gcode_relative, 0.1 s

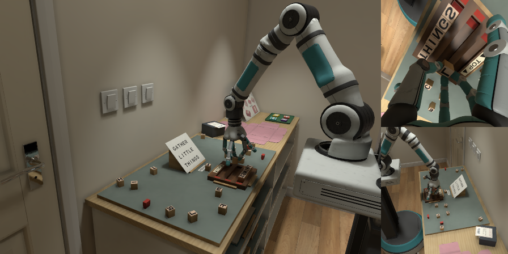R 449 -172 91, -13 1 -99, 95 -29 -12, 21, tips 0 -19 147, 106 -34 135, 12 17 148, -9 13 146, -104 -34 137. Base. Camera 122 889 566, 45 -84 -30, -88 -48 3

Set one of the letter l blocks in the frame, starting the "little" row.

G91 G1 X-3.7 Y-5.2 Z-2.2 A-0.3 B0.1 C-0.5 S6.4
